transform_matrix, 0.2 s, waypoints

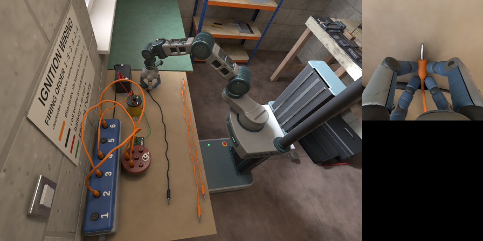R 592 -354 838, -1 -1 -100, 6 100 -1, 24, tips 0 -24 158, 23 0 157, 0 19 157, -19 0 157. Base. Camera 638 479 1715, -20 -53 -83, -98 15 14
matrix: -0.998 0.056 -0.006 0.592 0.056 0.998 -0.006 -0.354 0.005 -0.006 -1.000 0.838; gripper: 0.024; thumb: 0.000 -0.024 0.158; index: 0.023 0.000 0.157; middle: 0.000 0.019 0.157; ring: -0.019 0.000 0.157
base: 0.000 0.000 0.000

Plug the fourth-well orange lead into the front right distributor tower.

matrix: -0.999 0.055 -0.004 0.592 0.055 0.998 -0.005 -0.354 0.004 -0.006 -1.000 0.836; gripper: 0.020; index: 0.024 0.000 0.158; middle: 0.000 0.015 0.157; ring: -0.014 0.000 0.157
